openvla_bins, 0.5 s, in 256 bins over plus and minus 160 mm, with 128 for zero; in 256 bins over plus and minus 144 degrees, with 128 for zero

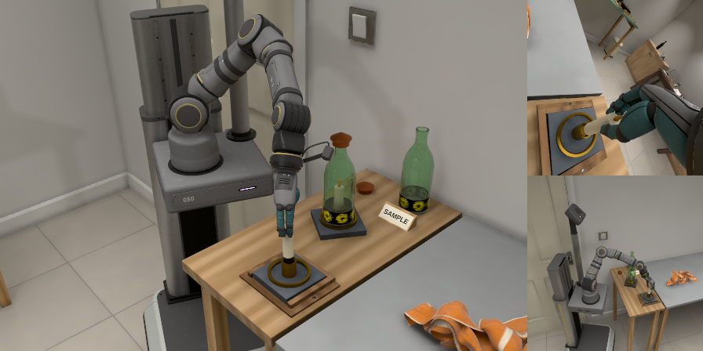R 48 104 1096, 3 87 50, -24 49 -84, 15, tips 13 24 105, 20 52 105, 6 52 105. Base. Camera 774, -4 -87 -50

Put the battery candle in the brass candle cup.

129 136 132 128 128 129 1 128 129 127 128 128 128 128 128 128 128 128 128
